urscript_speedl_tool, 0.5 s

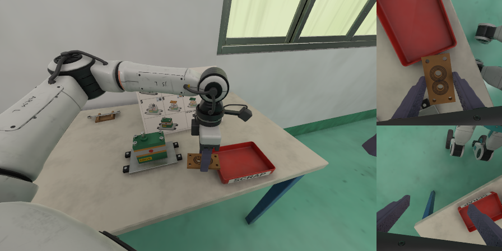R 370 154 112, -1 100 0, -92 -1 40, 128. L 52 357 265, -1 100 -1, -3 -1 -100, 58. Base. Head 24 38. Camera 427, 0 62 78, 100 0 0

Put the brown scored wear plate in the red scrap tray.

speedl(in_tool([0.000, 0.000, 0.000, 0.00, 0.00, 0.00]), a=5) # right
rq_move(0) # right
speedl(in_tool([0.219, -0.048, 0.001, 0.00, 0.00, -0.04]), a=5) # left
rq_move(160) # left
set_base([0.000, 0.000, 0.000])
set_head([0.00, 0.00])
